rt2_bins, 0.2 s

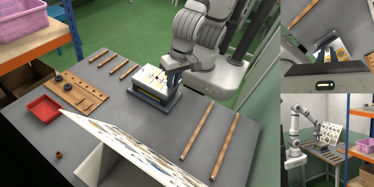R 395 1 104, 0 0 -100, 87 -50 0, 18. Camera 850 153 545, -57 -36 -74, -58 81 6

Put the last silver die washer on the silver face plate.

0 128 128 129 128 128 128 179
